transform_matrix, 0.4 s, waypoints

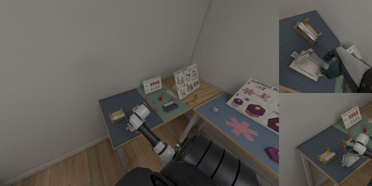R 423 -365 86, -4 -20 -98, 97 -23 1, 22, tips 16 28 124, 25 65 126, 7 66 125, -10 43 56, -22 41 51. Base. Head -41 39. Camera 58 -60 731, 58 -50 -64, -65 -76 0
matrix: 0.223 0.974 -0.039 0.423 0.953 -0.227 -0.201 -0.365 -0.205 0.007 -0.979 0.086; gripper: 0.022; thumb: 0.016 0.028 0.124; index: 0.025 0.065 0.126; middle: 0.007 0.066 0.125; ring: -0.010 0.043 0.056; little: -0.022 0.041 0.051
base: 0.000 0.000 0.000
head: -0.712 0.687

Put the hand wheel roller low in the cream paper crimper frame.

matrix: 0.220 0.974 -0.054 0.424 0.941 -0.227 -0.252 -0.364 -0.257 0.005 -0.966 0.045; gripper: 0.008; thumb: 0.017 0.051 0.117; index: 0.022 0.053 0.122; middle: 0.006 0.055 0.121; little: -0.021 0.041 0.052
head: -0.709 0.687
